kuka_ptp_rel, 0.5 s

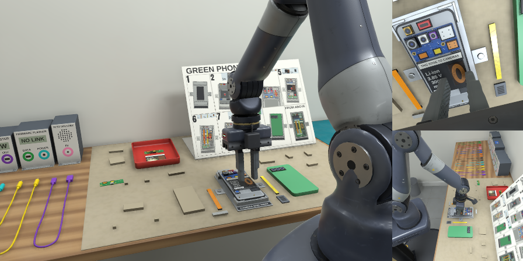R joints 17 33 108 3 48 9, 374 -85 43, -14 8 -99, -46 -89 -1, 24. Torso joints 469. Base. Camera -87 488 427, 71 -62 -34, -67 -74 -3

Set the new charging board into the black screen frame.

PTP_REL {A1 -11.65, A2 3.73, A3 -9.73, A4 0.84, A5 3.21, A6 10.10}
